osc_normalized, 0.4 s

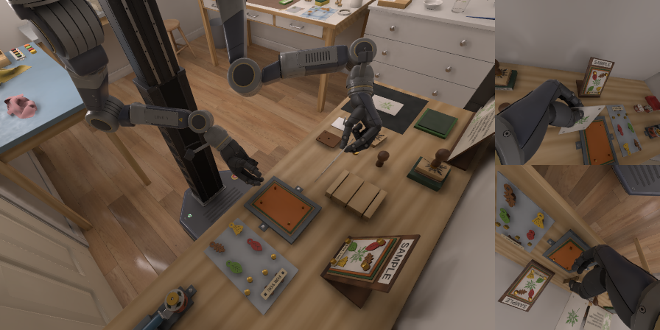R 397 -37 898, 99 13 -3, -4 3 -100, 20, tips 15 30 124, 24 64 125, 6 65 126, -10 40 66, -21 39 60. L 564 129 1005, -9 -82 -56, -96 -7 26, 0, tips 14 -41 124, 21 -53 126, 5 -53 124, -10 -43 56, -22 -42 51. Base. Camera 723 -316 1484, -50 39 -77, 71 70 -11

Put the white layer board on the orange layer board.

[0.006, -0.019, 0.068, 0.056, -0.456, 0.086, 0.59, 0.000, 0.000, 0.000, 0.000, 0.000, 0.000, 0.000, 0.000, 0.000, 0.000, 0.000, 0.000, 0.000, 0.000, 0.000, -0.068, -0.254, 0.025, -0.054, 0.431, 0.087, 1.00, 0.000, 0.000, 0.000, 0.000, 0.000, 0.000, 0.000, 0.000, 0.000, 0.000, 0.000, 0.000, 0.000, 0.000, 0.000, 0.000, 0.000, 0.000]
